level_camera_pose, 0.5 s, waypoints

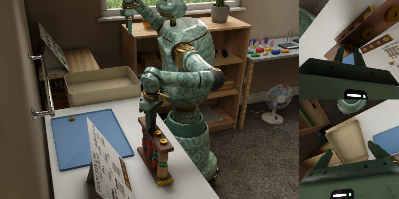R -118 522 1849, -1 100 0, 16 0 -99, 110. L 12 729 1151, 0 100 0, -53 0 -85, 28. Base. Camera 933, 0 47 88, 100 -1 0
R471630712499600500516500401110 L503682538500600500447500415028 B500500500

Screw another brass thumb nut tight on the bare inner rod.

R470630712500600500516500401110 L504683538500600500400500508000
